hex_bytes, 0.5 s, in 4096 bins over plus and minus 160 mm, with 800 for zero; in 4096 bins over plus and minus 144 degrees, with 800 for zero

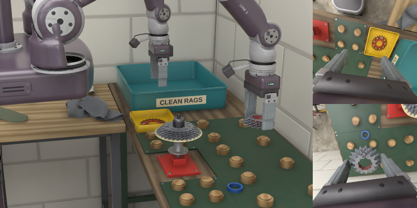R 266 466 1220, 0 100 0, -29 0 96, 84. L 9 480 1630, 1 100 -1, -24 1 97, 92. Base. Camera 670, 0 33 94, 100 0 0

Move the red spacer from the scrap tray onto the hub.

7FF8087FF8008008003C67EDBAECE97FD7FE802620800800800
